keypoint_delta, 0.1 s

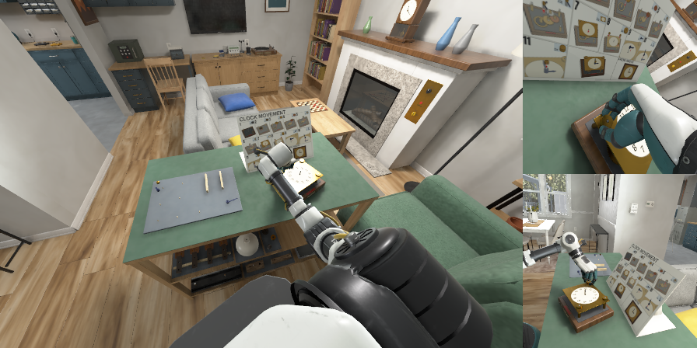R 94 601 590, -1 100 0, 38 1 93, 17, tips 16 29 124, 24 61 125, 6 61 126, -10 41 58, -22 41 53. Base. Head -35 46. Camera 698, 0 72 69, 100 0 0

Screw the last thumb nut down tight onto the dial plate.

R499500500499500520506500479t500513496i499493498m500493496r500501499l500501498 B500500500
